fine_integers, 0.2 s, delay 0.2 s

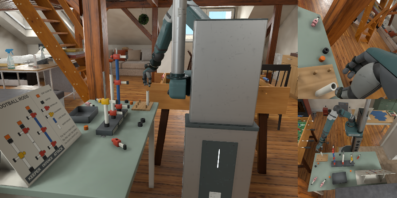R 532 391 167, 0 0 -100, 78 62 0, 33, tips 15 23 124, 21 71 126, 4 71 125. Base. Camera -954 154 504, 95 15 -28, 15 -99 0
53176,39106,16701,13583,28269,-27,3341,1469,2284,12413,2094,7145,12556,405,7105,12497,0,0,0

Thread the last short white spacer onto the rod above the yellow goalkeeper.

53179,39052,14944,13614,28253,24,3364,1487,2321,12416,2090,7094,12553,409,7036,12493,7,0,-5
